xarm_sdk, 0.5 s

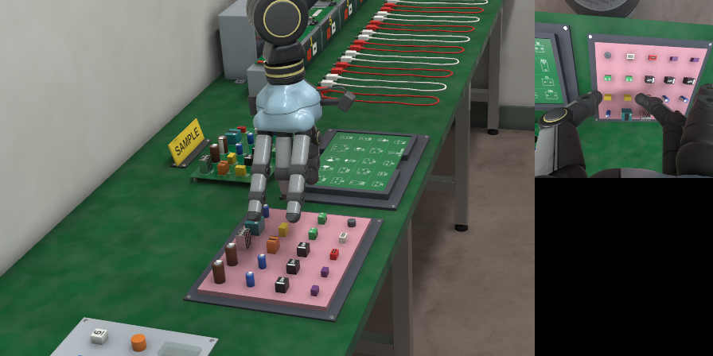R 552 266 87, -8 3 -100, -20 98 4, 56, tips 0 -49 176, 30 121 160, 0 30 178, -30 121 160. Camera -110 1329 736, 50 -74 -45, -85 -52 -9
arm.set_servo_cartesian([551.7, 265.6, 86.5, 177.6, -4.2, -168.4])
arm.set_gripper_position(312)
arm.move_thumb(0.0, -49.3, 176.3)
arm.move_index(30.3, 121.4, 160.0)
arm.move_middle(0.0, 29.9, 178.1)
arm.move_ring(-30.3, 121.4, 160.0)

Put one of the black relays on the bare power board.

arm.set_servo_cartesian([522.1, 322.7, 61.4, 176.6, -0.4, -168.4])
arm.set_gripper_position(156)
arm.move_thumb(0.0, -27.5, 175.4)
arm.move_index(30.3, 124.5, 157.0)
arm.move_middle(0.0, 22.5, 178.2)
arm.move_ring(-30.3, 124.5, 157.0)
